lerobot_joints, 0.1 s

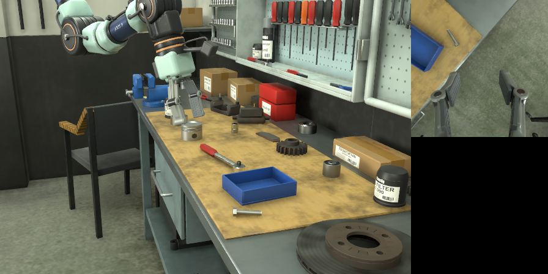R joints -28 31 80 4 -94 -14, 503 285 257, 22 20 -96, 68 -74 0, 60. Torso joints 577. Camera 1348 53 474, -91 29 -29, 30 95 -1
{"j1.pos": -27.9, "j2.pos": 31.1, "j3.pos": 79.5, "j4.pos": 4.0, "j5.pos": -94.0, "j6.pos": -13.8, "grip.pos": 62, "t1.pos": 577.1}

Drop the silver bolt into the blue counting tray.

{"j1.pos": -29.2, "j2.pos": 30.9, "j3.pos": 77.7, "j4.pos": 7.4, "j5.pos": -89.0, "j6.pos": -20.2, "grip.pos": 45, "t1.pos": 577.0}
